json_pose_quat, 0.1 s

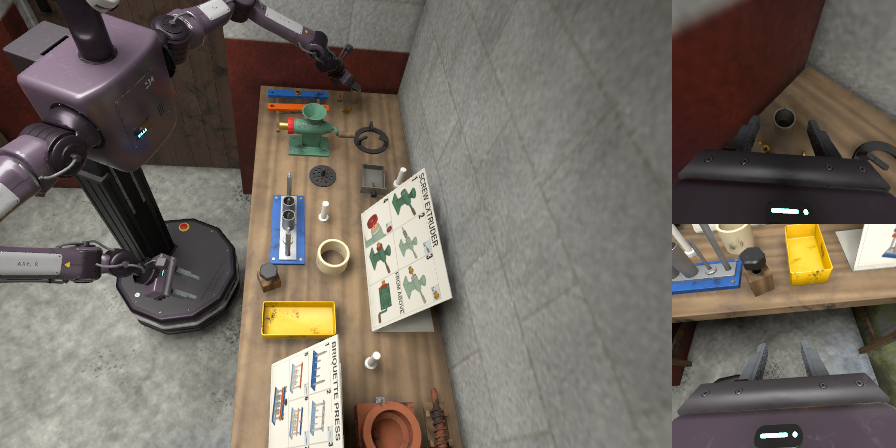R 350 -267 76, 66 27 -71, 37 -93 0, 47. L 486 749 108, 38 60 -71, 84 -54 0, 68. Base. Camera 764 -614 1162, -9 55 -83, 94 33 12
{"right": {"position": [0.350, -0.267, 0.076], "rotation": [0.074, -0.907, -0.176, -0.376], "gripper": 0.047}, "left": {"position": [0.486, 0.749, 0.108], "rotation": [0.186, -0.810, -0.445, -0.335], "gripper": 0.068}, "base": [0.000, 0.000, 0.000]}

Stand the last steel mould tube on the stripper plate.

{"left": {"position": [0.491, 0.756, 0.091]}}
